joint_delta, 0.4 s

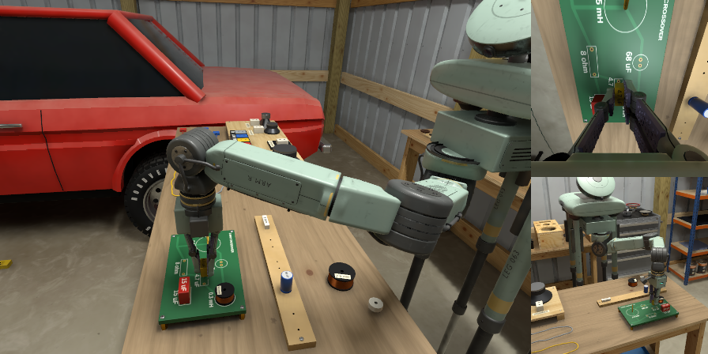R joints -46 105 85 74 76 99 60, 815 77 73, -1 0 -100, -100 0 1, 13. Torso joints 592. Base. Camera 789 582 512, -17 -88 -44, -98 17 3

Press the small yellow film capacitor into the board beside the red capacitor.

R498493505508508490497493 B500500500
